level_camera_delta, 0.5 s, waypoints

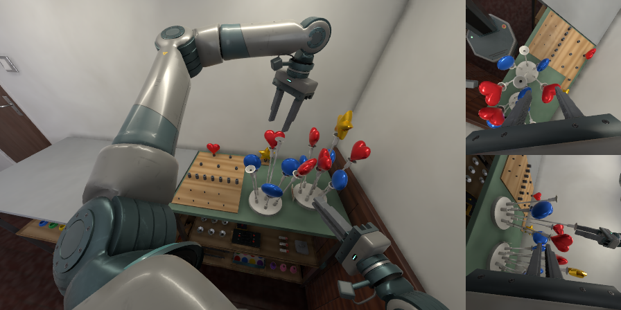R 262 411 283, -21 12 97, -2 -99 12, 9. L 168 260 522, -12 99 11, -51 -15 85, 62. Base. Head 46 38. Camera 651, 0 62 79, 100 0 0

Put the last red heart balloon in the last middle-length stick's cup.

R500500500500500500501 L368562641493537496500 B500500500 E499500
